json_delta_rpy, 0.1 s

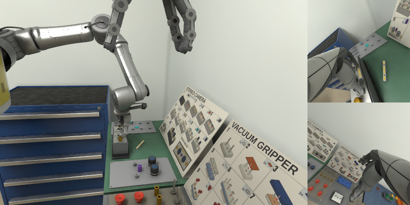R 568 -337 498, 0 0 -100, 100 0 0, 104, tips 9 -10 133, 25 112 135, 7 113 135, -11 113 131. L 552 159 78, 1 0 -100, 5 -100 0, 32, tips 14 -17 123, 17 -83 124, 7 -47 80, -11 -43 71. Base. Camera 516 -672 509, 19 93 -32, 98 -19 4

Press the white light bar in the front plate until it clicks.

{"left": {"position": {"x": 1.1, "y": -0.4, "z": 1.5}, "grip": 0.34, "thumb": {"thumb_x": -0.3, "thumb_y": 1.7, "thumb_z": 1.1}}}
